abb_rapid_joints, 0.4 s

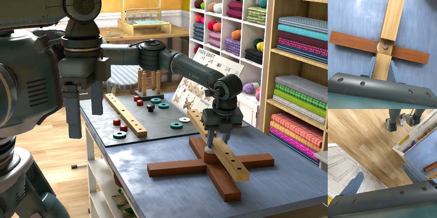R joints -8 126 29 110 -51 93 -147, 353 -326 360, 0 0 -100, 0 100 0, 110. L joints 90 15 -101 54 -93 98 149, 574 187 109, -12 31 -94, 93 36 0, 36. Torso joints 399. Base. Camera 614 -1028 634, -16 93 -33, 99 17 0
T_ROB_R: MoveAbsJ [-8.1,125.7,29.1,109.9,-50.6,93.1,-147.1], vmax, fine, tool0;
T_ROB_R: g_MoveTo 110.0;
T_ROB_L: MoveAbsJ [90.0,15.1,-101.4,54.0,-93.0,97.8,149.3], vmax, fine, tool0;
T_ROB_L: g_MoveTo 36.2;
Set_torso [399.5];
Set_base [0.0,0.0,0.0];

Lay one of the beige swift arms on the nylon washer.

T_ROB_L: MoveAbsJ [88.1,14.5,-101.9,52.9,-93.8,95.9,149.2], vmax, fine, tool0;
T_ROB_L: g_MoveTo 51.5;
